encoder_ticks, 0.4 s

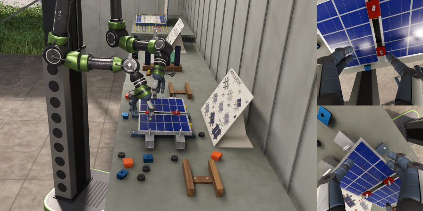R joints -12 -19 110 -23 -58 -141, 396 -192 136, 0 1 -100, -94 35 0, 77, tips 0 -48 146, 12 47 146, -12 47 147. L joints -24 -4 103 36 -81 114, 407 8 171, 0 0 -100, 2 -100 0, 78, tips 0 48 146, 12 -47 147, -12 -47 147. Torso joints 837. Base. Camera 888 -1573 845, -26 87 -41, 95 31 5
1915,1828,3301,1783,1394,443,77,0,-48,146,12,47,146,-12,47,147,1778,1999,3217,2457,1125,3350,78,0,48,146,12,-47,147,-12,-47,147,837,0,0,2048

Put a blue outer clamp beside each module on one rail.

2162,1903,3230,1687,1307,623,78,0,-48,146,12,47,146,-12,47,147,1665,1840,3327,2401,1270,3484,78,0,48,146,12,-47,147,-12,-47,146,837,0,0,2048
